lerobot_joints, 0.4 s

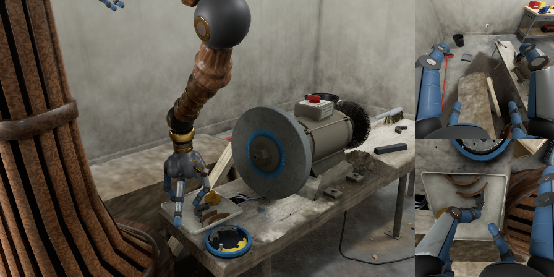R joints -79 -43 20 92 18 -53 -55, 226 -288 57, -1 0 -100, -31 95 0, 30, tips 0 -25 179, 143 0 160, 0 25 179, -146 0 157. L joints 80 31 -74 134 57 -75 128, 641 196 726, 66 -56 -50, -13 -74 66, 195, tips 0 110 179, 110 0 179, 0 -110 179, -110 0 179. Torso joints 418. Base. Camera -606 -816 655, 82 44 -36, 45 -89 -6
{"right_j1.pos": -78.6, "right_j2.pos": -43.3, "right_j3.pos": 20.0, "right_j4.pos": 92.4, "right_j5.pos": 17.6, "right_j6.pos": -52.9, "right_j7.pos": -55.4, "right_grip.pos": 15, "right_thumb_x.pos": 0.0, "right_thumb_y.pos": -25.0, "right_thumb_z.pos": 178.7, "right_index_x.pos": 143.3, "right_index_y.pos": 0.0, "right_index_z.pos": 160.0, "right_middle_x.pos": 0.0, "right_middle_y.pos": 24.6, "right_middle_z.pos": 178.7, "right_ring_x.pos": -145.8, "right_ring_y.pos": -0.1, "right_ring_z.pos": 157.3, "left_j1.pos": 80.4, "left_j2.pos": 30.6, "left_j3.pos": -74.3, "left_j4.pos": 133.8, "left_j5.pos": 57.3, "left_j6.pos": -75.3, "left_j7.pos": 128.3, "left_grip.pos": 100, "left_thumb_x.pos": 0.0, "left_thumb_y.pos": 109.7, "left_thumb_z.pos": 178.9, "left_index_x.pos": 109.8, "left_index_y.pos": 0.0, "left_index_z.pos": 178.8, "left_middle_x.pos": 0.0, "left_middle_y.pos": -109.8, "left_middle_z.pos": 178.8, "left_ring_x.pos": -109.8, "left_ring_y.pos": 0.0, "left_ring_z.pos": 178.8, "t1.pos": 417.8, "forward.pos": 0.0, "left.pos": 0.0, "turn_left.pos": 0.0}

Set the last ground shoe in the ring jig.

{"right_j1.pos": -78.6, "right_j2.pos": -42.9, "right_j3.pos": 20.1, "right_j4.pos": 91.5, "right_j5.pos": 17.6, "right_j6.pos": -52.3, "right_j7.pos": -55.6, "right_grip.pos": 16, "right_thumb_x.pos": 0.0, "right_thumb_y.pos": -25.6, "right_thumb_z.pos": 178.0, "right_index_x.pos": 147.0, "right_index_y.pos": 0.0, "right_index_z.pos": 156.4, "right_middle_x.pos": -0.3, "right_middle_y.pos": 24.3, "right_middle_z.pos": 178.3, "right_ring_x.pos": -145.9, "right_ring_y.pos": -0.1, "right_ring_z.pos": 157.3, "left_j1.pos": 80.4, "left_j2.pos": 30.5, "left_j3.pos": -74.3, "left_j4.pos": 133.8, "left_j5.pos": 57.3, "left_j6.pos": -75.3, "left_j7.pos": 128.2, "left_grip.pos": 100, "left_thumb_x.pos": 0.0, "left_thumb_y.pos": 109.7, "left_thumb_z.pos": 178.9, "left_index_x.pos": 109.8, "left_index_y.pos": 0.0, "left_index_z.pos": 178.8, "left_middle_x.pos": 0.0, "left_middle_y.pos": -109.8, "left_middle_z.pos": 178.8, "left_ring_x.pos": -109.8, "left_ring_y.pos": 0.0, "left_ring_z.pos": 178.8, "t1.pos": 417.8, "forward.pos": -0.1, "left.pos": 0.1, "turn_left.pos": 0.0}
